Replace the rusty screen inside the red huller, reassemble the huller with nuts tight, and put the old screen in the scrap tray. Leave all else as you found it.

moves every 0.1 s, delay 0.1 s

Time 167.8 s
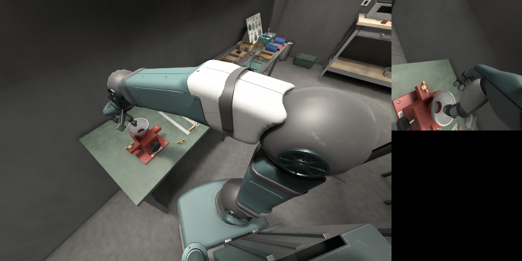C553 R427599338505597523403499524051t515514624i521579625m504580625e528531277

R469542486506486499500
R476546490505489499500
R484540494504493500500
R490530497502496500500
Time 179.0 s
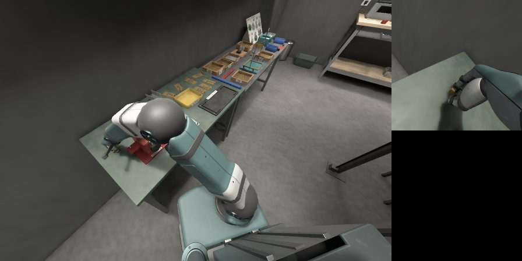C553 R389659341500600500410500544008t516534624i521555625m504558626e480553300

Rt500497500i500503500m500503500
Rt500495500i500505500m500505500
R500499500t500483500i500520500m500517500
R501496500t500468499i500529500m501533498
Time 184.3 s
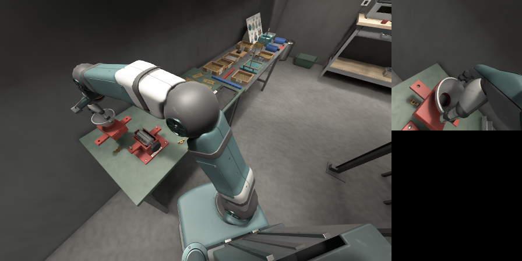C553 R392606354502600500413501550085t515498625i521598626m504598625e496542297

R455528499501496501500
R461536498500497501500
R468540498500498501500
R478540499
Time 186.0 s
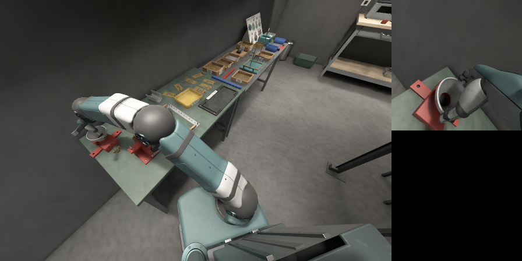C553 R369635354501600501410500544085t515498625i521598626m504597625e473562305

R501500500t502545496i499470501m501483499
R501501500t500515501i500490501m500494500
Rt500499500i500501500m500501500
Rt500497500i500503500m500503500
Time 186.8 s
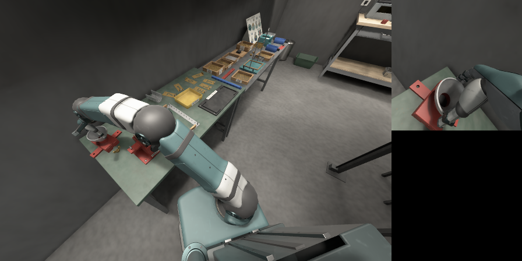C553 R369636354501600501410500544096t515490624i521604625m504605625e473562305

R501489500
R503479500
R512475501500501500500
R524477502500502500500
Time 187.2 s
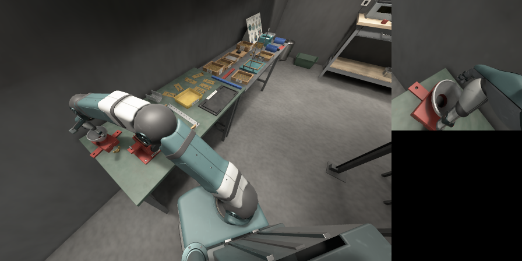C553 R369631354501600501410500544096t515488623i521605624m504606625e474561305

R538481502499504500500
R548487502499505500500
R553492501499505499500
R554496500499505499500
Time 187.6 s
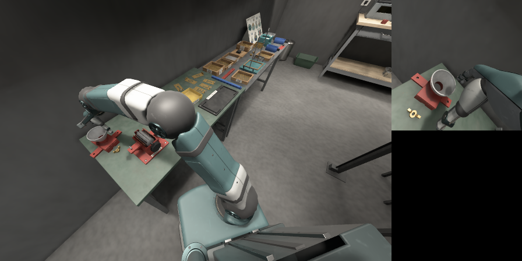C553 R386623354500600501413500549096t515488623i521605624m504606625e485549301

R553499498499505499500
R554501496499505499500
R554504495499505499500
R553507495499505499500
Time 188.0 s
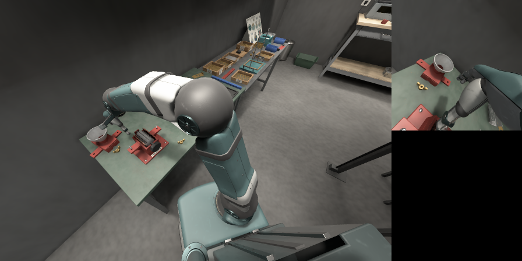C553 R408623353501600500417501555096t515488623i521605624m504606625e501539295

R550512494499505499500
R546516493499504499500
R533520494500503499500
R519521497
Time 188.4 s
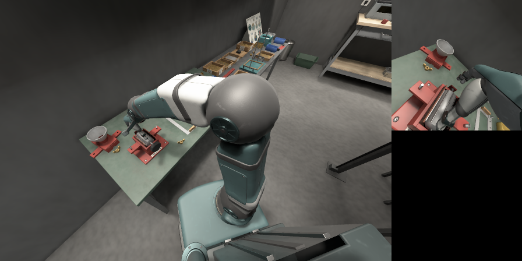C553 R428629350501600499421501561096t515488623i521605624m504606625e513534289

R508521500
R503518501
R500510501
hold
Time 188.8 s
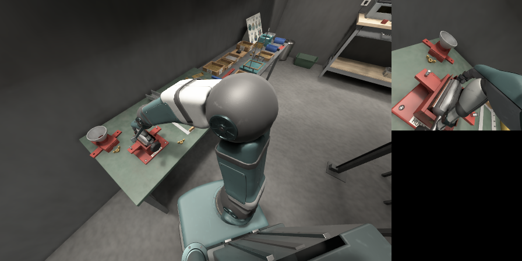C553 R432637349502600499421502561096t515488623i521605624m504606625e513534289

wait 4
R500500500
hold
hold
R499502500t500515501i500488501m500488500
R498503501
Rt500507501i500493501m500489500
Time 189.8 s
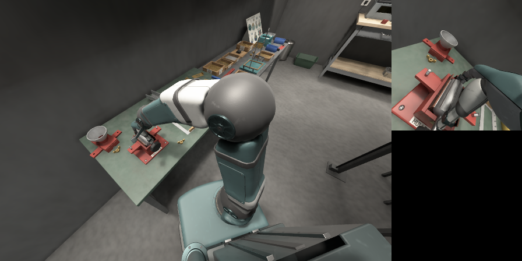C553 R431637349502600499421502561096t515489623i521605625m504606625e513534290

R500502500t500512502i499495501m501499500
Rt501535501i499479503m501491500
Rt502557494i498465501m501484500
Rt503562491i498460500m501480500
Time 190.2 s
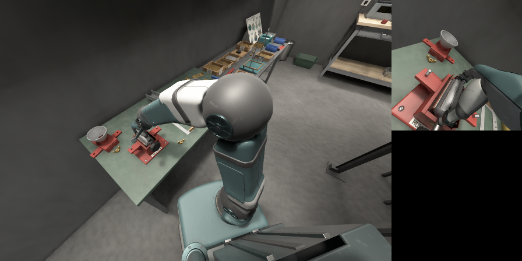C553 R431637349501600499421501561091t515494624i522600625m504600625e512534290

Rt503561489i498459498m501478499
Rt504561489
hold
R500502500
R500501500
R500498500
R500491500
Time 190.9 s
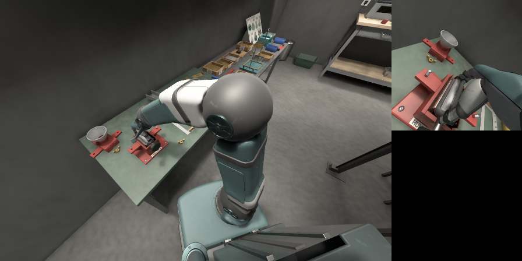C553 R431637349501600499421501561088t515496624i522599625m504600625e512534290

R500482500
R500474499
R499471497
R494468485499496499500
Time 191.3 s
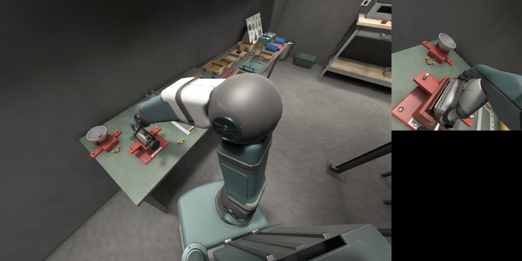C553 R431632349501600499421502561088t515496624i521599625m504600625e515533288

R490468472499493498500
R487476459499490498500
R487487452499488498500
R488501449499487498500
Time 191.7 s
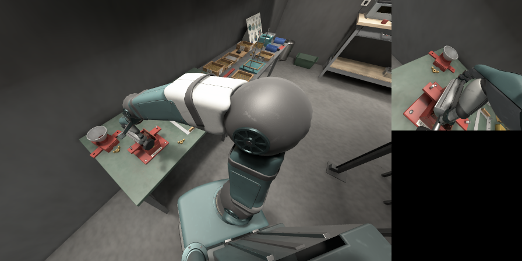C553 R428621341503600499417503556088t515496624i521599625m504600625e520532283

R490513449499487498500
R492527455499489498500
R495537462499491498500
R497545472499494499500
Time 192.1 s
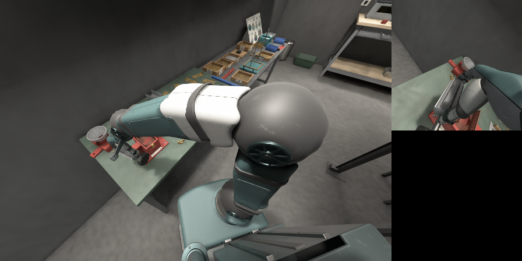C553 R424625320506600499408506539088t515496624i521599625m504600625e520531280

R498548481499496499500
R499543489
R500534494500499500500
R500523497500499500500
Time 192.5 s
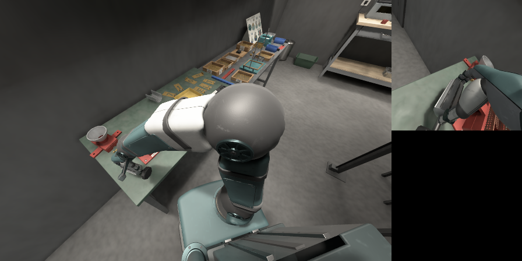C553 R423644311508600499406508532088t515496624i521599625m504600625e511533283

R500515499
R500506500
R501501500
hold
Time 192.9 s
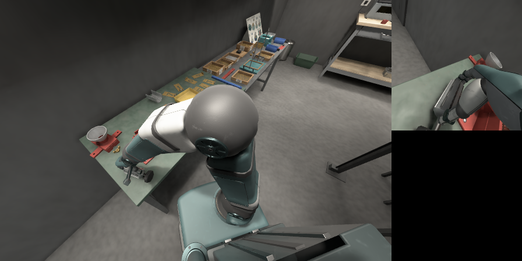C553 R423652311508600499405508532088t515496624i521599625m504600625e506535284

hold
R500501500t502547496i499469501m501484500
R500502500t500516502i499490502m500494501
Rt500499500i500501500m500501500
Rt500497500i500503500m500503500
Rt500496500i500504499m500505500
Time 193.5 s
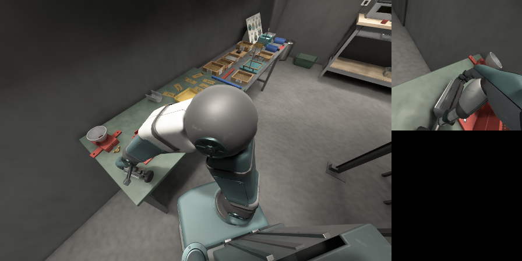C553 R423652311508600499405508532093t515493624i521600625m504601625e506535284

Rt500494499i500506499m500506500
Rt500495499
R500499500t500496499i499504499m501502500
R500489500t500497499i499501500
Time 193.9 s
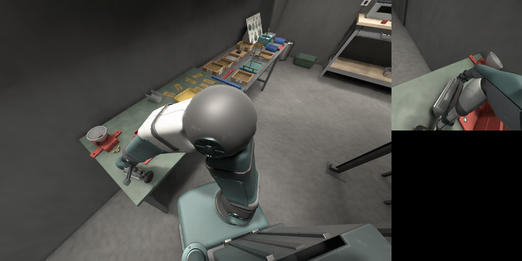C553 R423652311508600499405508532096t515487623i522607624m504607625e506535284

R501477501t501500500m500499500
R502465505500501500500t500501501i500498501
R502458510499503499500
R502456519498506498500
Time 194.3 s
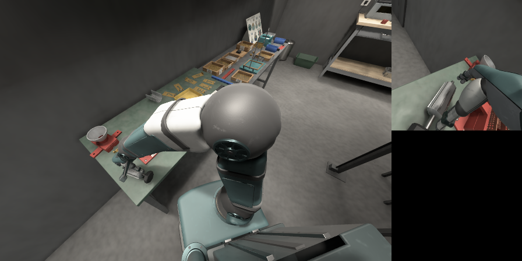C553 R423644311508600499406508532096t515486623i521607624m504606625e511533283

R504458527498508497500
R507464536498510496500
R509470541497512496500
R512478546497513496500
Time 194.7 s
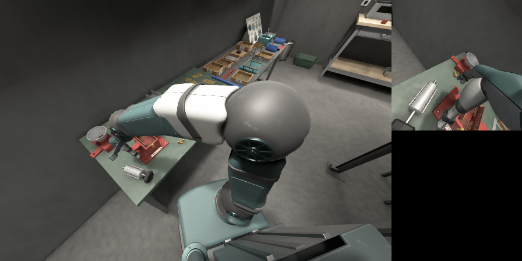C553 R425625324512599494411513544096t515487623i521606624m504606625e518532282

R516485549496514495500
R519494551496514495500
R521502550496514496500
R522512546497513497500
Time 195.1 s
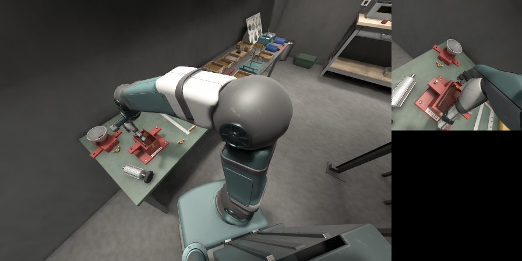C553 R431620343516598485423522560096t515487623i521606624m504606625e516533286

R521519540497512497500
R517521530498509498500
R512518520499505499500
R507511510500502499500
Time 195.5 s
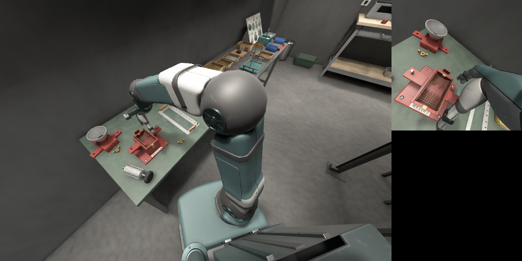C553 R439627356517596478434527570096t515487623i521606624m504606625e512535293

hold
R501500501500500500500
hold
hold
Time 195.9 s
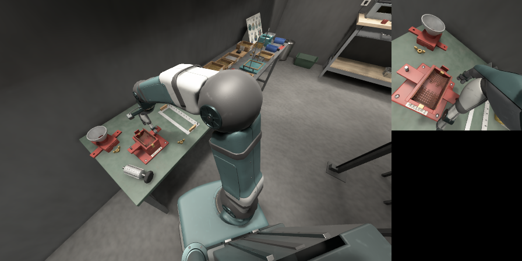C553 R440629358517596478435528570096t515487623i521606624m504606625e511536295

hold
Rt523495498i501497501m500485500
Rt526508500i501486504m500472500
Rt526517499i501472504m499478502
Rt522536498i501471503m500477498
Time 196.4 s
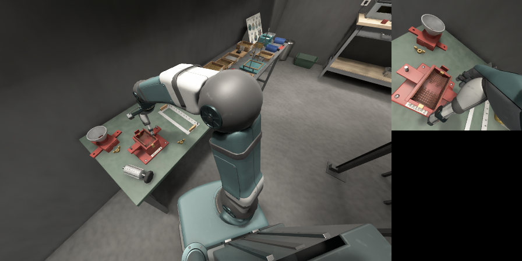C553 R440629358517596478435528570095t533487622i522601626m504591626e511536295

Rt512549495i500471500m500478497
Rt505547492i499472495m501478495
Rt499533493i498477495m501480495
Ri499486495m501484495
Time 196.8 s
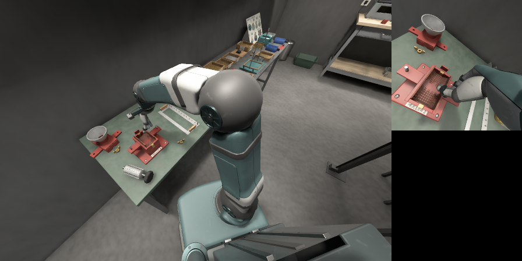C553 R440629358517596478435528570001t553543617i522558626m504560623e511536295

Rt499506498i499491495
Rm500495498
Ri500497497
hold
R500502500
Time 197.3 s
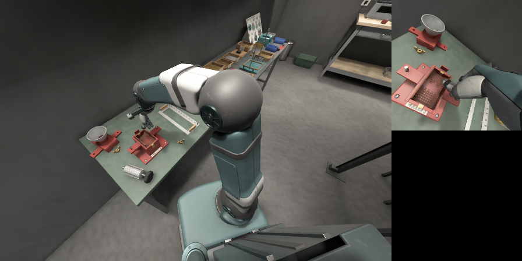C553 R440629358517596478435528570000t551553614i520545620m505546618e511536295

R501510499
R501518499
R501520499
R500518499
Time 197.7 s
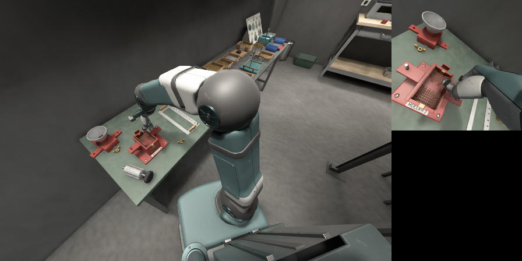C553 R440633358517596478435528570000t551553614i521545619m504546618e510536296

R499514498
R498510498
R499505498
hold
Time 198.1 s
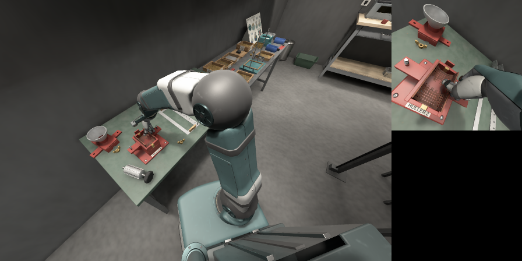C553 R440638357517596478434528570000t551553614i521545619m504546618e508537298

hold
hold
Rt480500504
Rt478500504
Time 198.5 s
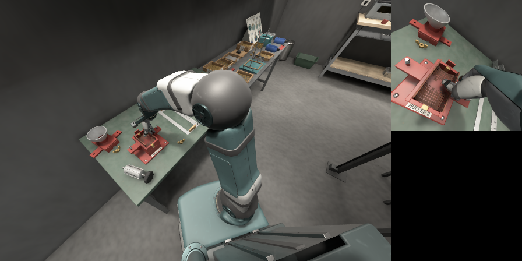C553 R439639357517596478434528570000t551553614i521545619m504546618e508537298

Rt480501503
Rt481502501
Rt477503499i499500501
Rt471504497
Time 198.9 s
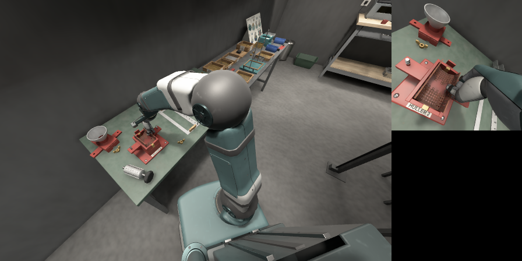C553 R440639357517596478434528570000t535552618i521545619m504546618e508537298

Rt469505495
Rt468505495i501500500
R501500501t468504496i502500499
Rt467504497
hold
